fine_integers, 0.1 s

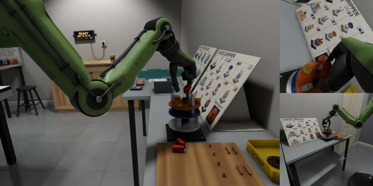R 575 -213 172, 0 -14 -99, 100 1 0, 29, tips 15 16 124, 15 78 125, 6 43 74, -10 40 66. Base. Camera 52 -676 352, 56 78 -27, 80 -59 -5
57503,-21329,17236,21411,21575,-1521,2909,1468,1640,12404,1456,7763,12538,645,4335,7391,-980,4040,6558,0,0,0

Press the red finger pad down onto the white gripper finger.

57485,-21335,17226,21421,21554,-1539,2844,1477,1553,12408,1456,7563,12538,645,4336,7402,-979,4005,6483,5,0,-1
